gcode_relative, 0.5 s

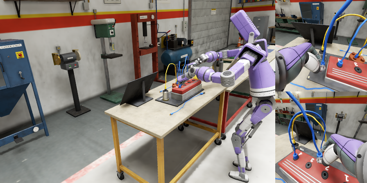R 588 76 226, 10 52 -85, 99 4 14, 7, tips 16 30 124, 16 60 125, 7 45 63, -10 37 58. L 541 318 200, 24 -50 -83, -91 -42 -1, 2, tips 15 -33 124, 16 -57 126, 7 -44 65, -10 -38 59. Base. Camera -156 1903 791, 57 -74 -35, -81 -58 -7

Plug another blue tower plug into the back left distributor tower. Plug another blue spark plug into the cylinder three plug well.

T1 G91 G1 X0.2 Y43.2 Z-28.7 A5.6 B6.5 C3.7 S0.0
T2 G91 G1 X-0.8 Y-0.6 Z0.1 A0.0 B0.0 C0.0 S0.0
